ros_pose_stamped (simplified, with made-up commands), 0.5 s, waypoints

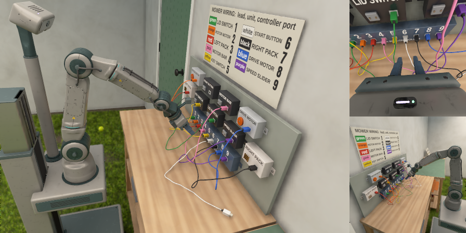R 583 -52 979, 67 0 -75, 0 -100 0, 30. Base. Camera 196 -908 1562, 29 83 -48, 95 -29 7
pose: {position: {x: 0.5834, y: -0.0518, z: 0.9790}, orientation: {x: 0.934, y: 0.003, z: 0.357, w: 0.001}}
gripper: {position: 0.0299}
base: {forward: 0.0000, left: 0.0000, turn_left: 0.000}

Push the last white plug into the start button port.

pose: {position: {x: 0.4691, y: -0.1391, z: 0.9870}, orientation: {x: 0.973, y: -0.039, z: 0.225, w: 0.009}}
base: {forward: 0.0002, left: 0.0000, turn_left: 0.000}
